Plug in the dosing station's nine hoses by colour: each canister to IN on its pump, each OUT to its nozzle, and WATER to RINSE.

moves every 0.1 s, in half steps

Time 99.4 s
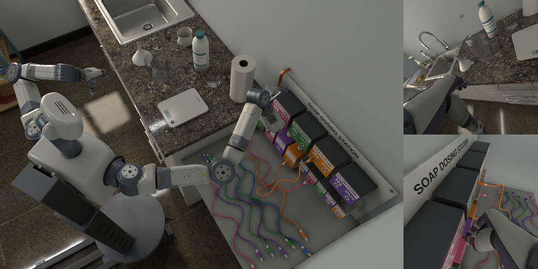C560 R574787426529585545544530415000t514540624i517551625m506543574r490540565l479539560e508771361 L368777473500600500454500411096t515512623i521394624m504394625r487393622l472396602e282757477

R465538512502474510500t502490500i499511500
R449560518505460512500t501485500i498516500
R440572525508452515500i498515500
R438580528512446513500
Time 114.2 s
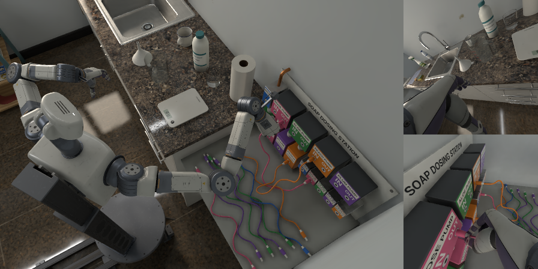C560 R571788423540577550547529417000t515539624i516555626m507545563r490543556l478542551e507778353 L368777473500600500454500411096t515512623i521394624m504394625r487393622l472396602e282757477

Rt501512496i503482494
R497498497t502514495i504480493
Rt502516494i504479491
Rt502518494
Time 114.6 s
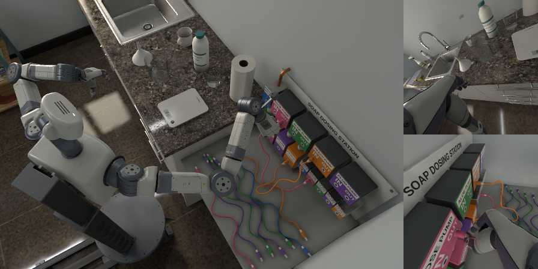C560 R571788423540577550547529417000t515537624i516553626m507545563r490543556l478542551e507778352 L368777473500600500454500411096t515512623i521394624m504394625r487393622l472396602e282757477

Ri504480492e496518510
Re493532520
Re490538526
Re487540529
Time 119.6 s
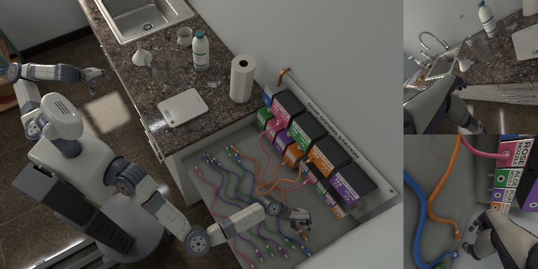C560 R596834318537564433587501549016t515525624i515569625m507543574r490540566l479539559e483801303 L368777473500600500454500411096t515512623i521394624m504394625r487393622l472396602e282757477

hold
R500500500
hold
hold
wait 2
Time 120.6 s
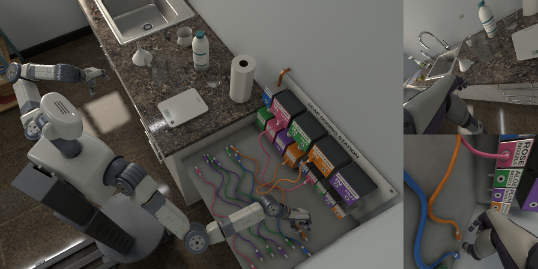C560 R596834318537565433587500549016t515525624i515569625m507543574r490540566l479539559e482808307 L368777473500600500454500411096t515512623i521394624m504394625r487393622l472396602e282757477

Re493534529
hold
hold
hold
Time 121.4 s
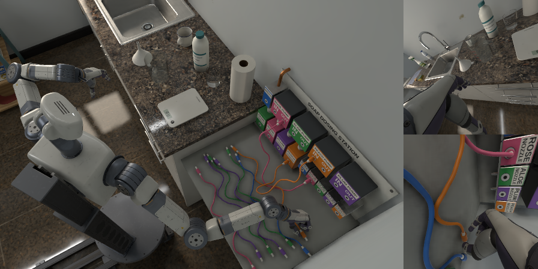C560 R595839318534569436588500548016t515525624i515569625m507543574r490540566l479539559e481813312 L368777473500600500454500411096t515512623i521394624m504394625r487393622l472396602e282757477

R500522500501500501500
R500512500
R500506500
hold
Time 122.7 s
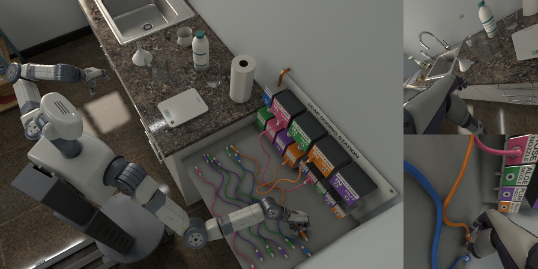C560 R595842318534569436588500548009t515529624i515564625m507543574r490540566l479539559e480814312 L368777473500600500454500411096t515512623i521394624m504394625r487393622l472396602e282757477

Rt500503500i501495500
Rt500504500i501495500
Rt500504500i501494500
Rt500499500i500495500
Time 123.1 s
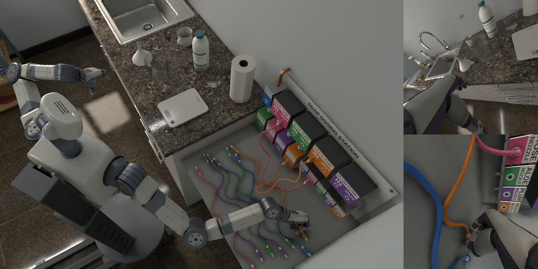C560 R595842319534569436588500548005t515532624i516561626m507543574r490540566l479539559e480814312 L368777473500600500454500411096t515512623i521394624m504394625r487393622l472396602e282757477

Rt501508497i502490496m500500499r500500499l500500499
Rt502518493i503482492m500500497r500500497l500500497
Rt502516495i503487494
Rt501511497i502490497m500500497r500500497
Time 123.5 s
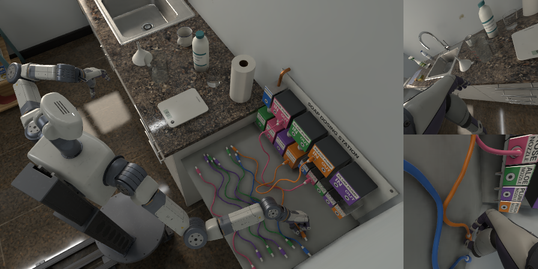C560 R595842319534569436588500548002t515533624i516558625m507543572r490540564l479539557e480814312 L368777473500600500454500411096t515512623i521394624m504394625r487393622l472396602e282757477

Rm500500497r500500497l501501498
Rt501513496i501487496m500500497l501501498
Rt502516495i502484494m500500497r500500497l501501498
Rt501514496i502487495m500500497r500500497l500500498
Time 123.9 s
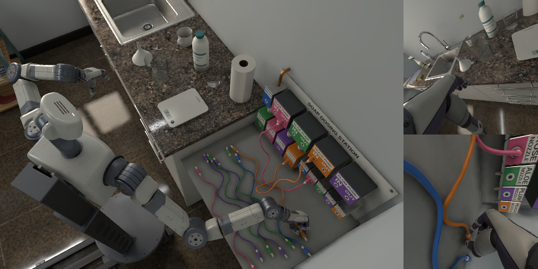C560 R595842319534569436588500548003t515533624i516559625m507543569r490540561l479540555e480814312 L368777473500600500454500411096t515512623i521394624m504394625r487393622l472396602e282757477

Rt501512497i502489496m500500497l500500498
Rt501511497i502490496m500500497r500501497l500500498
Rt501512496i502489496m500500497l500501498
Rt501511497i501490497
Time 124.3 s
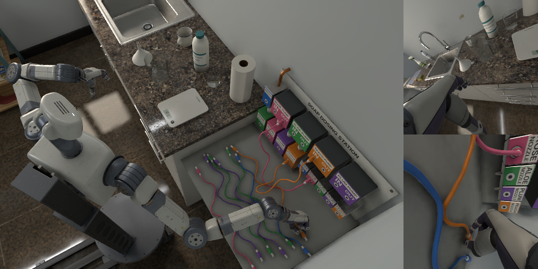C560 R595842318534569436588500548003t515533624i516559625m507544565r490541557l479540552e480814312 L368777473500600500454500411096t515512623i521394624m504394625r487393622l472396602e282757477

R503486500t502512496i502488496m500501498r499501499
R506458503500500506500t501510497i501489497l500501499
R517440508498496517500i502489496r499501499
R531446514495490536500t501512497i502488496r500502499
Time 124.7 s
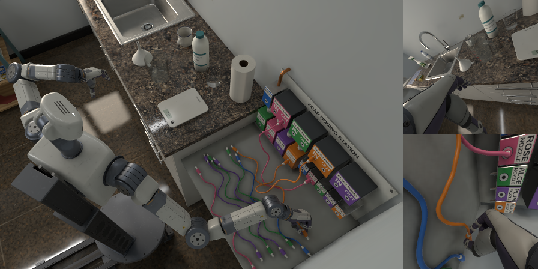C560 R597835319531570436587505548003t515533624i516559626m507545563r490542556l478542551e484809312 L368777473500600500454500411096t515512623i521394624m504394625r487393622l472396602e282757477

R535458515490480547500t501510497i502489496
R532462512487468545500t501512496i502488496
R523464507484458536500t501515495i502486495
R519466503483452528500t502517494i503483494
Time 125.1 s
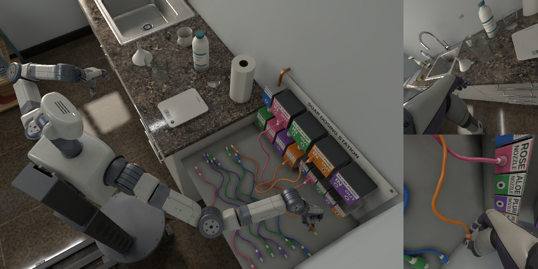C560 R603828321523572435570534562003t515534624i516559625m507545563r490543556l478542551e498790319 L368777473500600500454500411096t515512623i521394624m504394625r487393622l472396602e282757477

R516468503481448521500t502519493i503481492
R513474504483446517500t502521492i504478491
R510478504481444512500t502519493i504480492
R508480500481442510500t501511497i502488496m500501499
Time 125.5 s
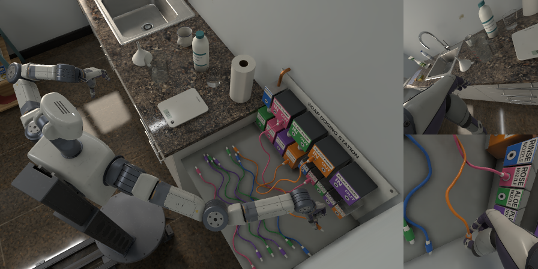C560 R605822322535569436543549576002t515534624i516559625m507545563r490543556l478542551e502782322 L368777473500600500454500411096t515512623i521394624m504394625r487393622l472396602e282757477

R507484498478444507500t501509497i501489496
R504486498478444504500
R504490498477444501500
R504492498476446500500
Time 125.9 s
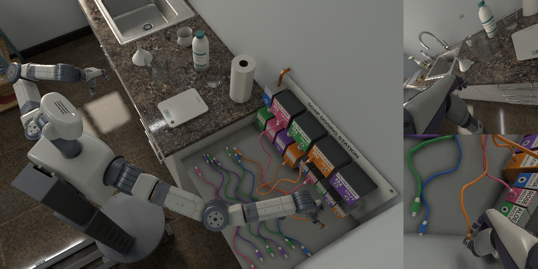C560 R608819322559560446505563577003t516534624i516559626m507546562r490543556l478542551e502780321 L368777473500600500454500411096t515512623i521394624m504394625r487393622l472396602e282757477

R505496497474446496500
R504498498473446492500
R506502500470448489500
R507504501469452486500
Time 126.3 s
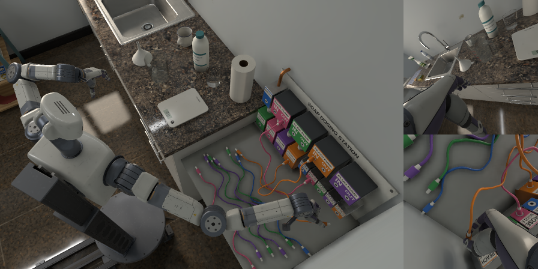C560 R610818323579548461483577561003t517534624i516560626m507546562r490543556l478542551e499782316 L368777473500600500454500411096t515512623i521394624m504394625r487393622l472396602e282757477

R507506504468454482500
R509508508469456478500
R519508515475464477500t499509498
R535508526482478484500
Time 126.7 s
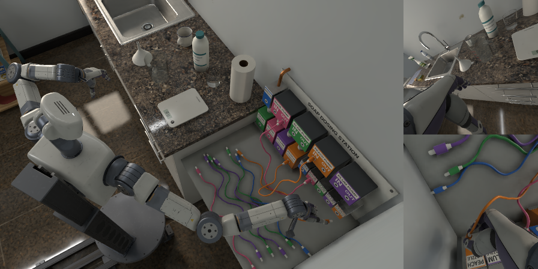C560 R613818325593529479480591537003t517534624i516560626m507546562r490543556l478542551e496787312 L368777473500600500454500411096t515512623i521394624m504394625r487393622l472396602e282757477

R537504525490488491500
R522498512t500512496i502487495
Rt500510497i502488496
hold
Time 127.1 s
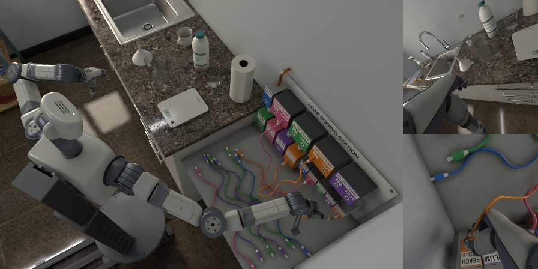C560 R618819328595525482482593532003t516534624i516560625m507546562r490543556l478542551e498785316 L368777473500600500454500411096t515512623i521394624m504394625r487393622l472396602e282757477

hold
hold
hold
hold
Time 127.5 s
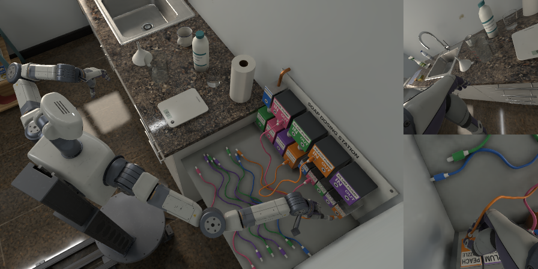C560 R617819328595525483482593532003t516534624i516560625m507546562r490543556l478542551e498785316 L368777473500600500454500411096t515512623i521394624m504394625r487393622l472396602e282757477

R500500500
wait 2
R500500500500486497500
R499500499500470497500
R498500496503464497500
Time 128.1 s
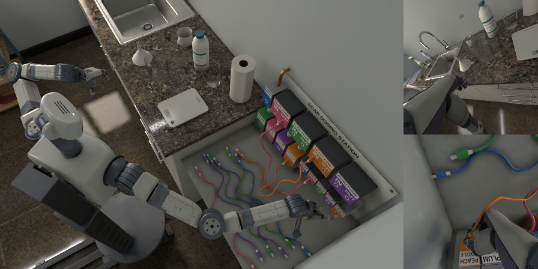C560 R618819328596524488481593531003t516534624i516560625m507546562r490543556l478542551e497786315 L368777473500600500454500411096t515512623i521394624m504394625r487393622l472396602e282757477

R498498496503464497500
R499500499501478499500t500511496i502486495
R500500500499490499500t500514495i503484494
Rt500516494i503481493
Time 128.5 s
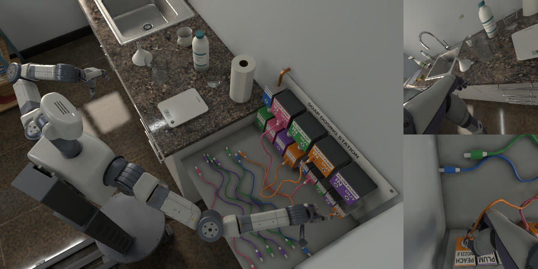C560 R617818329597522508476593527003t516534624i516560625m507546562r490543556l478542551e496787314 L368777473500600500454500411096t515512623i521394624m504394625r487393622l472396602e282757477

Rt500510497i502488496
hold
hold
hold
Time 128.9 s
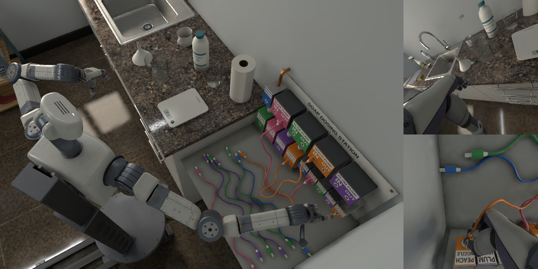C560 R617818329597522508477593527003t516534624i516560625m507546562r490543556l478542551e496787314 L368777473500600500454500411096t515512623i521394624m504394625r487393622l472396602e282757477

R500500500500494500500e502484491
R501500496500490500500e503464484
Rt500511497i502486496e505448480
R501500499
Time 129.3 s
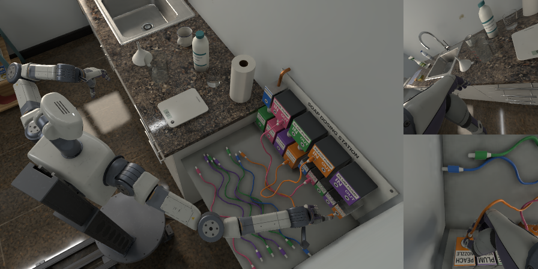C560 R618818328597522512476593526003t516534624i516560626m507546562r490543556l478542551e497781311 L368777473500600500454500411096t515512623i521394624m504394625r487393622l472396602e282757477

Rt500510497i502487496
Rt500511497
hold
hold
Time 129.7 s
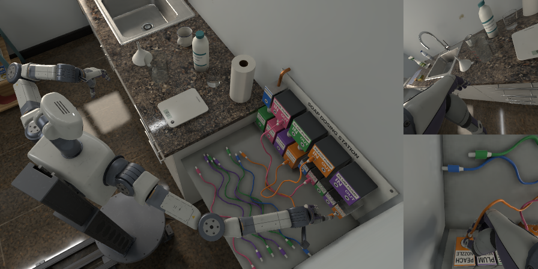C560 R618819328597522512476593526003t516534624i516560626m507546562r490543556l478542551e497780311 L368777473500600500454500411096t515512623i521394624m504394625r487393622l472396602e282757477

R499500499
hold
hold
Rt500512496i503485495
hold
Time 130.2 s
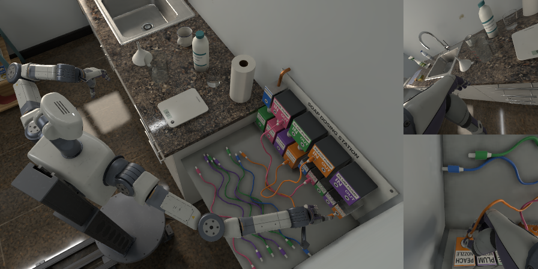C560 R618819328597522512476593526003t516534624i516560626m507546562r490543556l478542551e497780311 L368777473500600500454500411096t515512623i521394624m504394625r487393622l472396602e282757477

hold
Rt500516495i502481493
Rt500517494i502480492
Rt501517494
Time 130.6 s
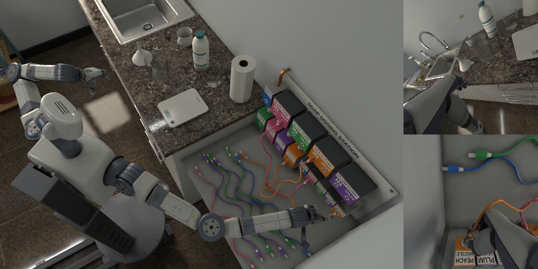C560 R618819328597522512476593526003t516535624i515559626m507546562r490543556l478542551e497780311 L368777473500600500454500411096t515512623i521394624m504394625r487393622l472396602e282757477

hold
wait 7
Rt500516495i503482493
Rt500514495i503483494
Ri503484495
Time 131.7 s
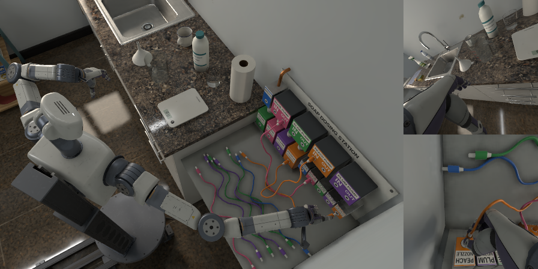C560 R618819328597522512476593526003t516535624i516559626m507546562r490543556l478542551e497780311 L368777473500600500454500411096t515512623i521394624m504394625r487393622l472396602e282757477

Rt501513496i503485495
hold
Rt500512497
hold
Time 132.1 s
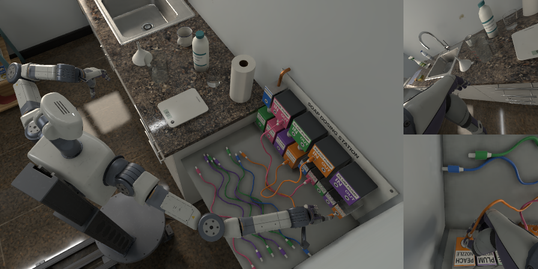C560 R618819328597522512476593526003t516535624i517560626m507546562r490543556l478542551e497780311 L368777473500600500454500411096t515512623i521394624m504394625r487393622l472396602e282757477

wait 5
Rt501513496
hold
hold
Rt501517494i502480492
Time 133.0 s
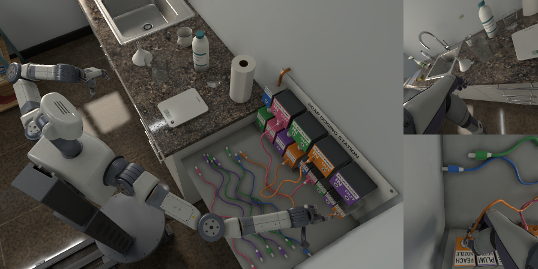C560 R618819328597522512476593526003t516535624i517560626m507546562r490543556l478542551e497780311 L368777473500600500454500411096t515512623i521394624m504394625r487393622l472396602e282757477

Rt501518494i503479492
hold
Rt501518493
hold
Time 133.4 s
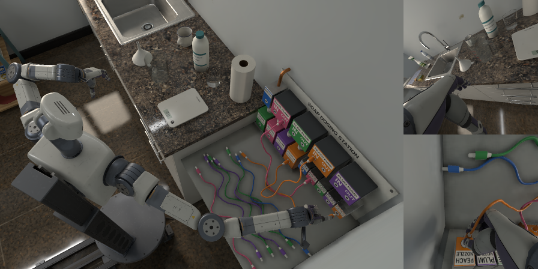C560 R618819328597522512476593526002t515535624i520559626m507546562r490543556l478542551e497780311 L368777473500600500454500411096t515512623i521394624m504394625r487393622l472396602e282757477

hold
hold
hold
hold
